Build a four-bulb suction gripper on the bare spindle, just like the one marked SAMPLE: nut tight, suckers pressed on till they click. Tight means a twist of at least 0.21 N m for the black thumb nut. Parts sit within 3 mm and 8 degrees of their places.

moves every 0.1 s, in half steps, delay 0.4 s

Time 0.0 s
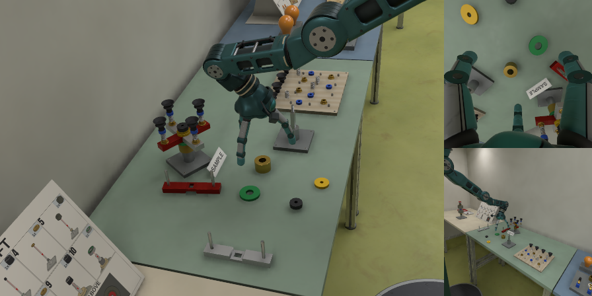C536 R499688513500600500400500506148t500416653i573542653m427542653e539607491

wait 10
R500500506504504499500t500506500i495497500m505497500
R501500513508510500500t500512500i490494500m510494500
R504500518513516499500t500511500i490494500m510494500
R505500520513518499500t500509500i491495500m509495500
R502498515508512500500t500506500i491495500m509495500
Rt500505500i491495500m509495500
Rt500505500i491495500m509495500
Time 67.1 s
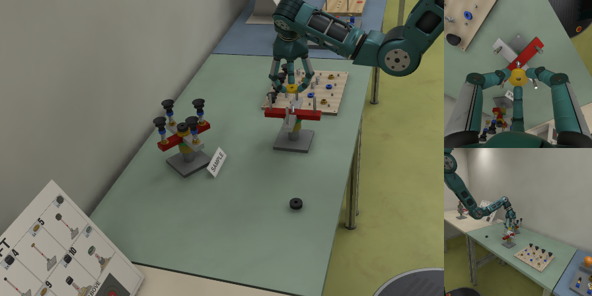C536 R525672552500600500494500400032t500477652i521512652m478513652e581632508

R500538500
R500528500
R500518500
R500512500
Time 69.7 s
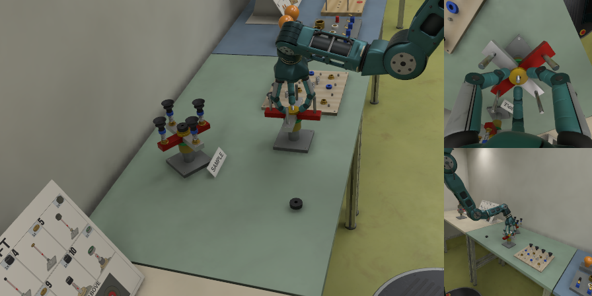C536 R525686552500600500498500400037t500474653i523513653m476514652e584634506

R494484399499476498500
R493508393500474500500
R493526393500474500500
R493534395498476499500
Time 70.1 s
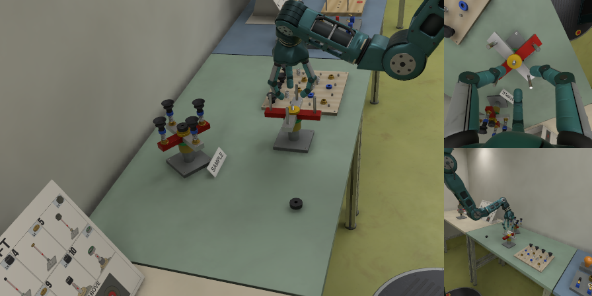C536 R524672546499600500503500400051t500466653i529517653m471517652e583633505

R492540397498476499500
R494546399498476499500
R495552401498476499500
R494556405498478501500
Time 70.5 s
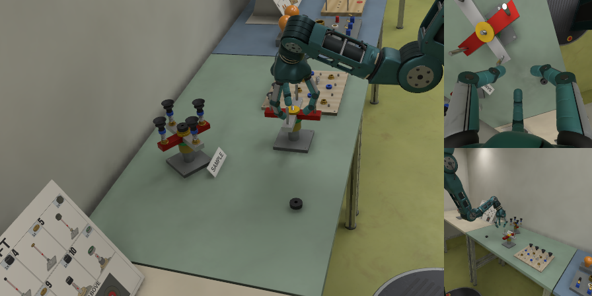C536 R522674523500600501522501402051t500466653i530517653m471517652e588636496

R493562409499478502500
R493568415500480500500
R496570431498484499500
R497568450498488501500
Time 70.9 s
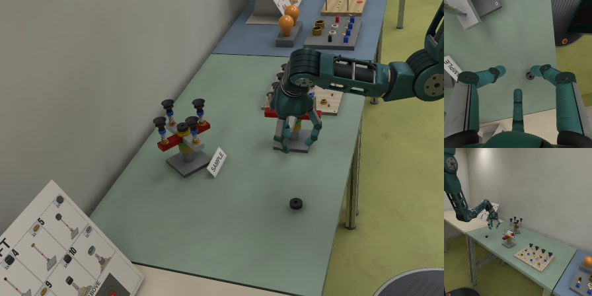C536 R521685502500600500539500408052t500466653i530517653m471517652e592638489

R499556473
R499540489
R499522498
R500506500500498500500
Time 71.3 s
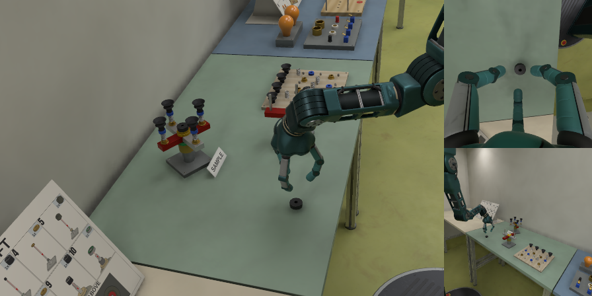C536 R519699485501600500551500414052t500466653i530517653m471517652e592638485

R499500502500498500500
hold
R502502501t500503500i497498500m502499500
R502510501t500505500i495497500m504498500
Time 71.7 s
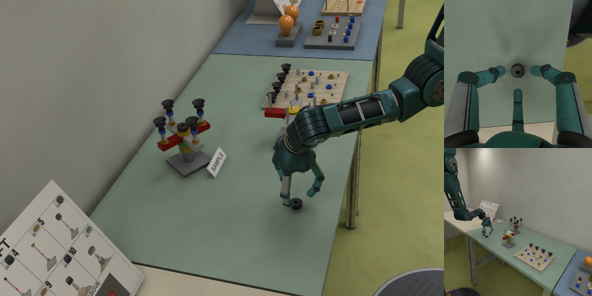C536 R519707483500600500552500415052t500466653i530517653m471517652e591638483

R499522502t500505500m504498500
R499530502t500505500i495497500m504498500
R500530500t500505500i495497500m504498500
R500522500t500505500i495497500m504498500
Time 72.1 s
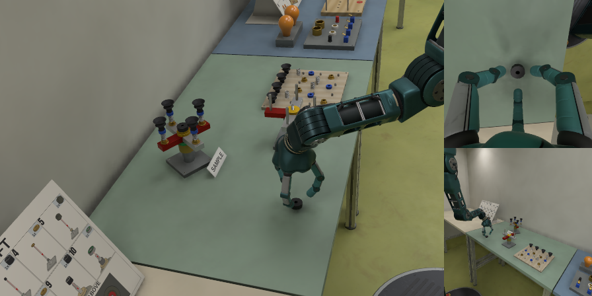C536 R519707483500600500553500415049t500468653i528516653m471517652e591638483

R500514500t500505500i495497500m504498500
Rt500505500i495497500m504498500
Rt500505500i495497500m504498500
R500500500t500500499i499500500m502499500
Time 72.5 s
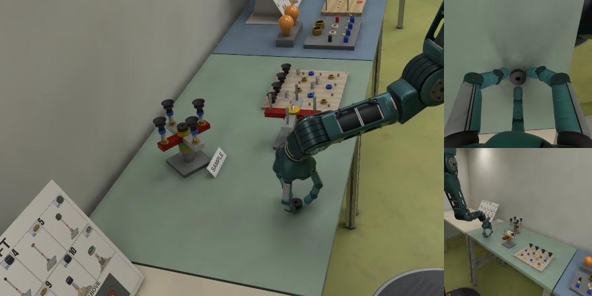C536 R519713483500600500553500415036t500474653i522513653m476514652e590637483

Rt500504498i494496497m505497498
Rt500509496i489493494m510494495
Rt500512495i485491492m514492493
hold
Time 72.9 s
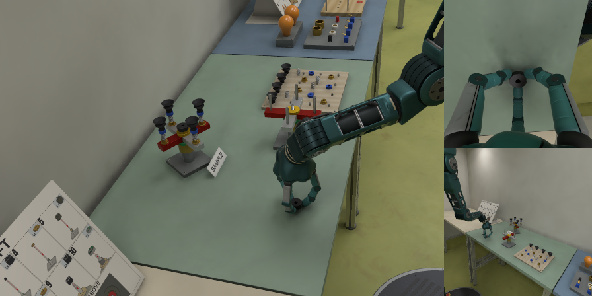C536 R519714483500600500553500415028t500478653i519511654m479512653e589637483

hold
Ri486492493
hold
hold
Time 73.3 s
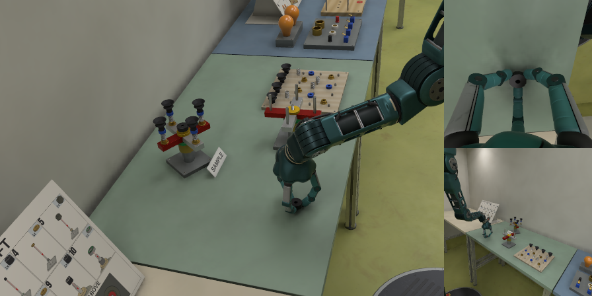C536 R519714483500600500553500415026t500479652i518510652m480511652e589637483

R500484500
R499466502
R501446511
R504432524
R503422544500502500500
R504420561
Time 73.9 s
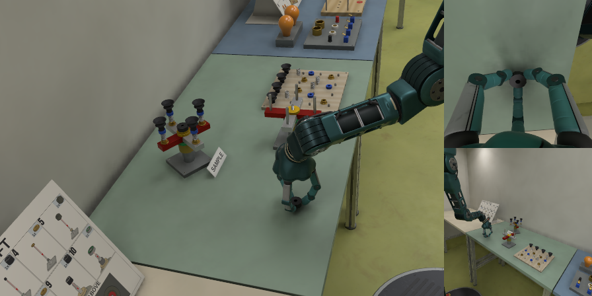C536 R519712483500600500553500415026t500479652i518510652m480511652e590637483

R506424572500504500500
R506432578
R507438585501504498500
R506442588
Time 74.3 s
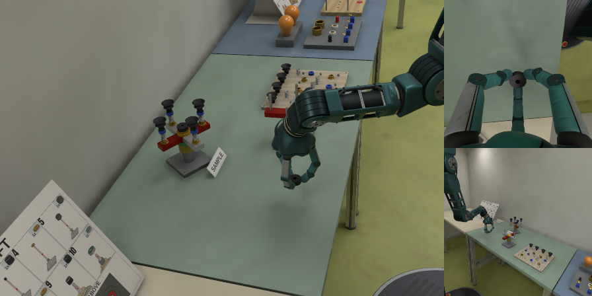C536 R520697490500600500552500415026t500479652i518510652m480511652e594638485

R505446590500504500500
R506452593
R508456595502504499500
R507458597502504499500
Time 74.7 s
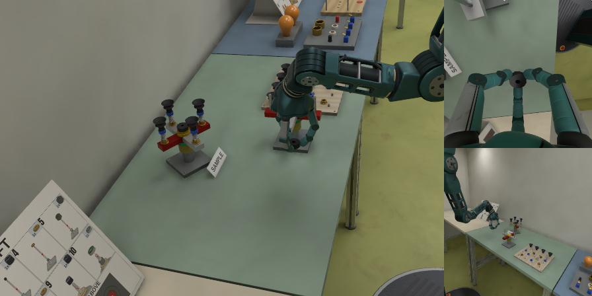C536 R521683507500600499550500413026t500479652i518510652m480511652e595639490

R507464599502504501500
R507472599502504501500
R507488591500504500500
R504502578
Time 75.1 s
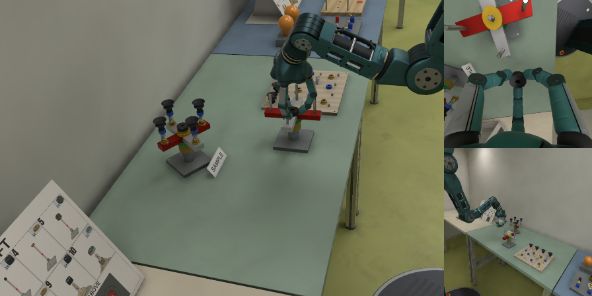C536 R523672527500600500548500412026t500479652i518510652m480511652e592638496

R503516550502502501500
R503524521
R501518504
hold
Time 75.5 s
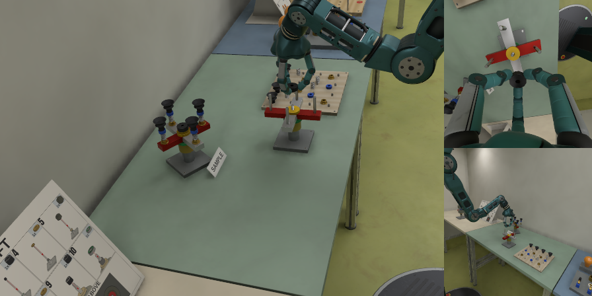C536 R525668547500600499545499411026t500479652i518510652m480511652e588636504

hold
R500512500
R500524500
R500530500
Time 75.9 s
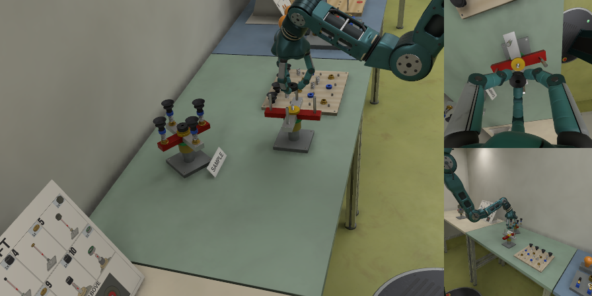C536 R525672552500600500545500411026t500479652i518510652m480511652e588635507

R500532500
R500536500
R500534500
R500526500
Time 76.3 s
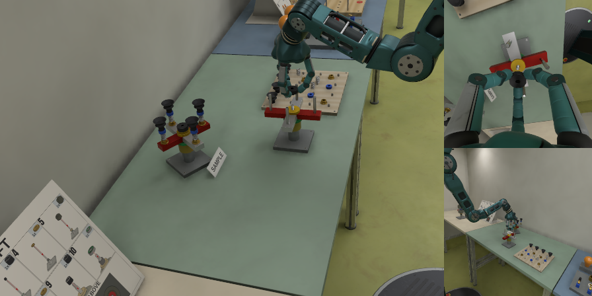C536 R525675552500600500545500411026t500479652i518510652m480511652e589635506

R500518500
R500514500
R500512500500502500500
R500508500500512500500
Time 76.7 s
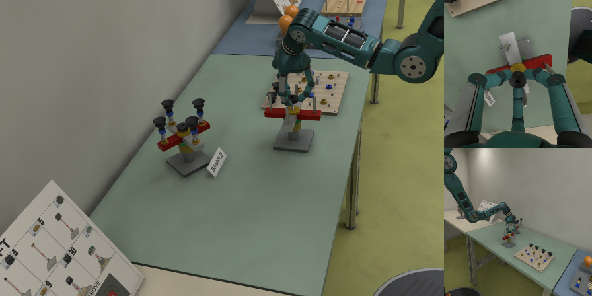C536 R525682552500600500545500411026t500479652i518510652m480511652e590636505

R500502500500526500500
R500500500500544500500t500507498i490494495m509494496
R500500500500562500500
R500500500500576500500
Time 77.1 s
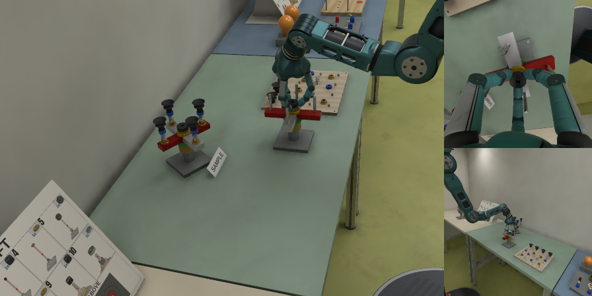C536 R525685552500600500543500410026t500479652i517510652m480511652e591636505

R500502500498582499500t500508496i489493494m510493495
R500502500499578498500t500509496i488493494m511493495
R499502502501570498500t500510496i487492493m513492494
R499500502500554500500t500510496i486492493m513492493
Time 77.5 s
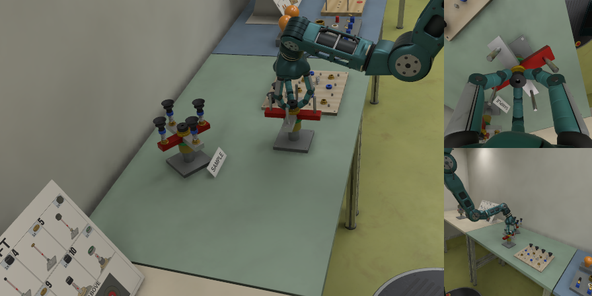C536 R525685551500600500508500400026t500479653i518510652m480512652e587635506

R499500502500536500500m513492493
R499500502500518500500
Rm513492494
hold
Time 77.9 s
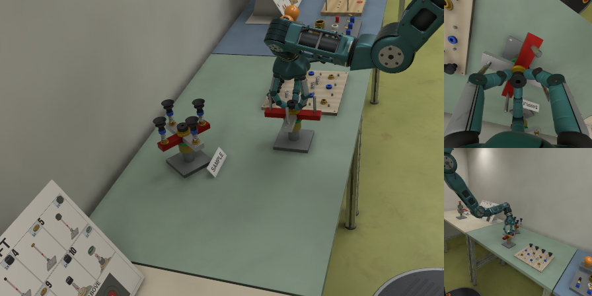C536 R525685551500600500455500411026t500480652i518510652m480511652e578630508

hold
Rt500505498i493496497m507496497
R499498502500498500500t500499500i499500500m501500500
R499492502500488500500i501500500m499500500
R498488499500474500500t500499500i501501500m499501500
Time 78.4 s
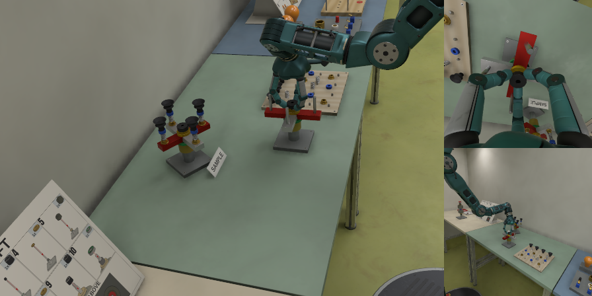C536 R525685551500600500445500417026t500479652i518510652m480511652e576628510

R498484499500446500500t500498499i501501499m498501499
R501482498500426500500t500498500
R502488499500448500500m501500500
R502496501500480500500i501501500
Rt500499500m501500500
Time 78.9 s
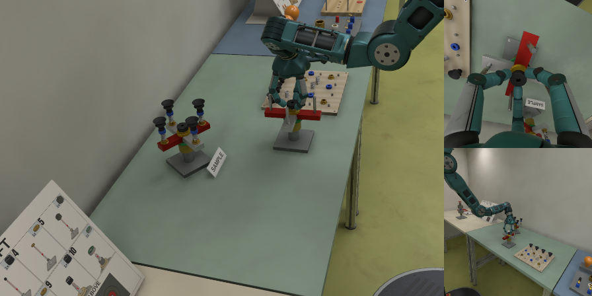C536 R525684552500600500453500412030t500478652i520512653m479512652e577629509

hold
Rm499500500
hold
R501500498500480500500t500504500i497498500m503498501
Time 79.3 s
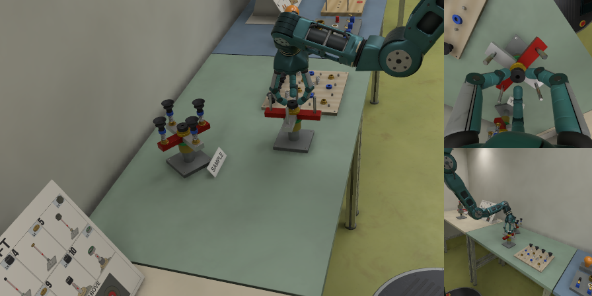C536 R525681551500600500487500401032t500476652i521512652m479512652e582632507

R499500498499444502500t500503499i496498498m503498499
R500500500499420502500t500501500i499499500m501500500
R502500501500418500500t500501500i498499500m502499500
R501500502502440501500t500505499i494496498m507496498
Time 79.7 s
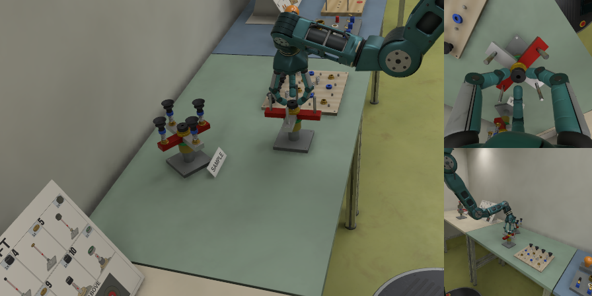C536 R525682552500600500487500401033t500475652i521512652m479512652e582632507

R500500500501472502500t500501500i499500500m501500500
Rt500504499i495497498m505497498
R500500500500500500500t500498501i503502501m497502501
hold
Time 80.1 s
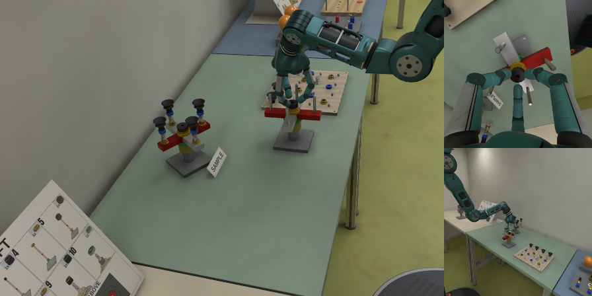C536 R525682551501600500535499406028t500478652i519511652m481511652e589635506

R500500500i504502502
R503502495
R507506487
R515508490
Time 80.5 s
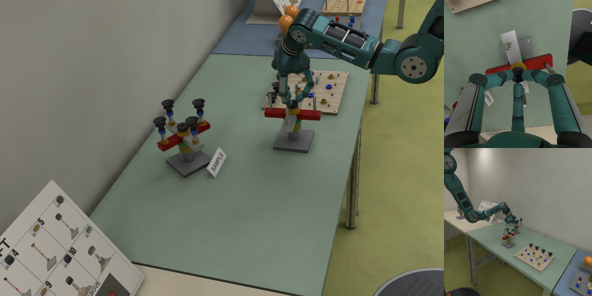C536 R525682551500600500547500412019t500481651i515509651m485509651e590636505

R526506503
R523508514
R499508520t500501500
R475506524
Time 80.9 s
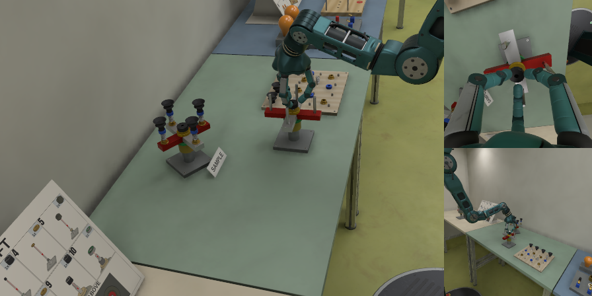C536 R525682550500600500547500412026t500478652i519511653m482511652e591637504

R462506527
R469508517m504498500
R484508490m504498500
R494506467500500500500
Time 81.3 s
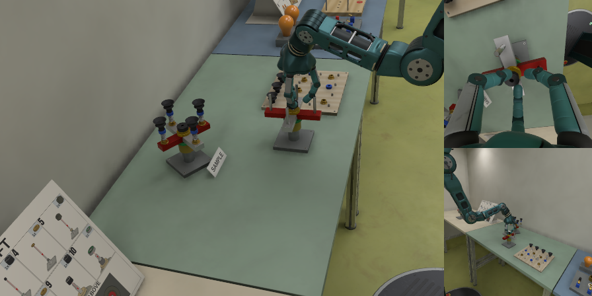C536 R528682551500600500547500412028t500479652i519511653m479512652e593637505

R498506454i497498499
R504506462i495497499m500500501
R516506488i494497499m499501500
R528506510
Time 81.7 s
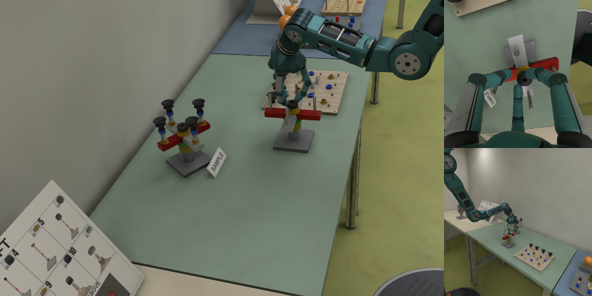C536 R523682554500600500547500412028t500479652i521512653m481511652e588635507

R540508521i499500500
R531508523t500502500i501501500
R505508522
R476506521
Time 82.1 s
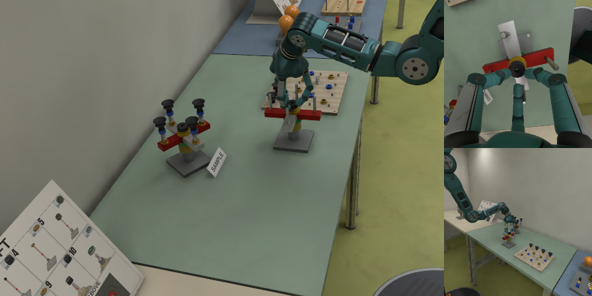C536 R524682548499600501547501412027t500477653i518511652m482510653e591636504

R462506525m503498500
R467508514t500499500
R484508492m504498500
R496506468
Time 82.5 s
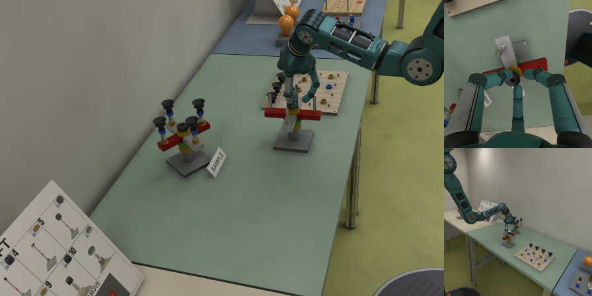C536 R528682552499600500547500412027t500480652i518510652m479512653e593637505

R498506454m501500500
R504508462i495497500
R516508488m499501500
R528506512
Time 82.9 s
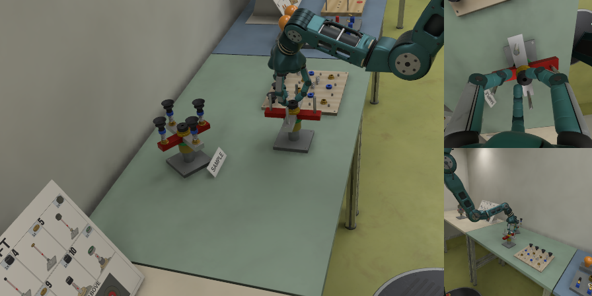C536 R523682554500600500547500412028t500479652i521512653m482511652e588635507

R540508521i500500499
R531508523t500502500i501501500
R505508522
R475506522
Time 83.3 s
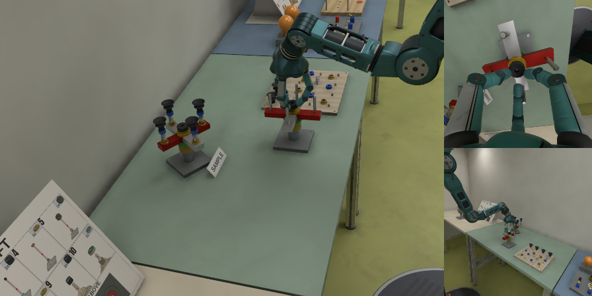C536 R524682548499600501547501412026t500477653i518510653m482510652e591637504

R462506525
R467508514t500499500m504498500
R484508492m504498500
R496506468
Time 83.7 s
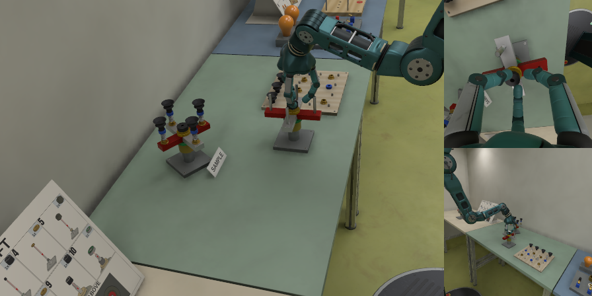C536 R528683552499600500547500412027t500480652i518510652m479512653e593637505

R498508454i496498499m501500500
R504508462i495497499m499500500
R516508488
R528506510
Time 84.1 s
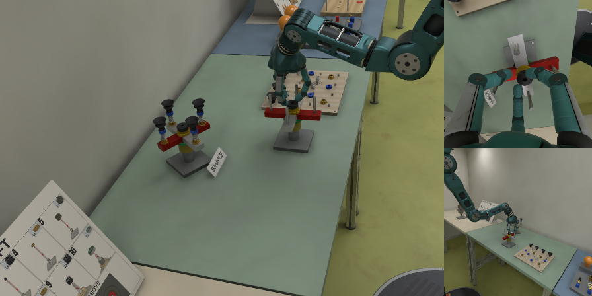C536 R523682554500600500547500412028t500479652i521512653m482511653e588635507

R540506521i500500501
R531508523t500502500i501501500
R503508521
R475506522
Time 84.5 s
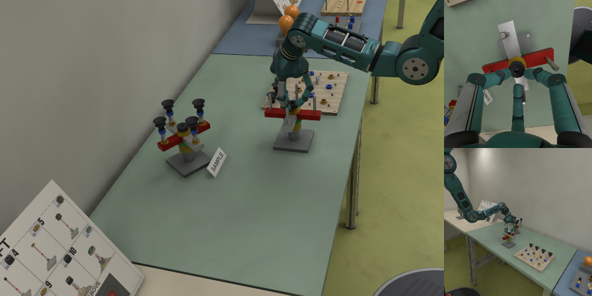C536 R524683548499600501547501412026t500477653i518510652m482510653e591637504

R462506525
R469510515
R484508492t500499500m503498499
R496506470
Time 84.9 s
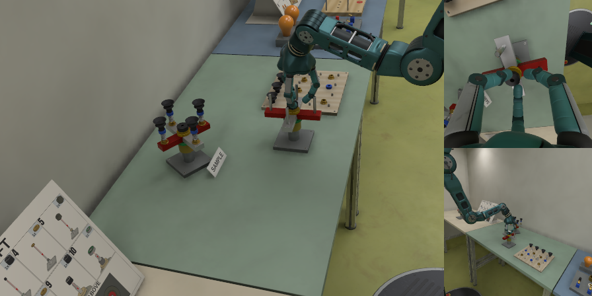C536 R528683552499600500547500412027t500480652i518510652m479512653e593637505

R498506454i496498500m501499500
R497508458m500500501
R494508476i496497500
R494506492
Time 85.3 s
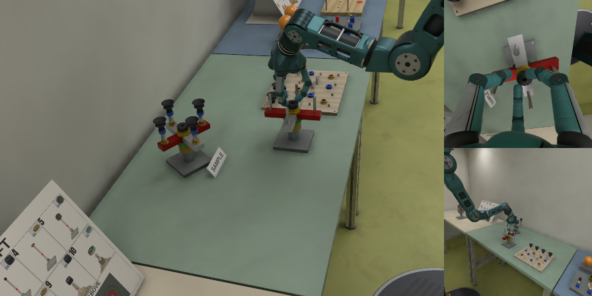C536 R523683554500600500547500412028t500479652i521512653m481511652e588635507

R500504500t500501500
hold
R509502506
R522502512t500502499i498499499
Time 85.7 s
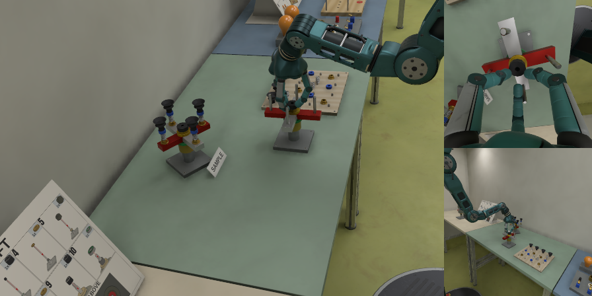C536 R522683547500600501547500412026t500478653i519511653m482510653e589636504

R534504519
R543506524
R531508523i501501500
R503508521t500502500
